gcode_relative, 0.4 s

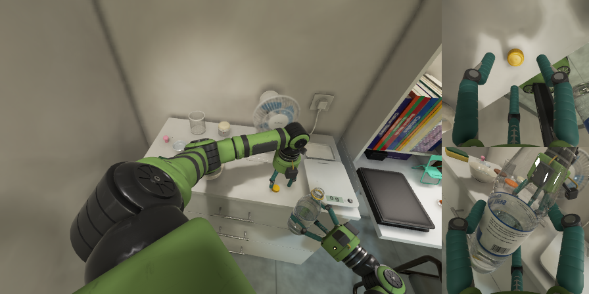R 465 153 113, 0 100 0, 50 0 86, 83. L 519 291 55, 0 0 -100, 50 -87 0, 66. Camera 97 67 662, 40 58 -71, 82 -57 0

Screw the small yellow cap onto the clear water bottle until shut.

T1 G91 G1 X0.0 Y0.1 Z0.0 A0.0 B0.0 C0.0 S75.4
T2 G91 G1 X0.5 Y0.3 Z-0.3
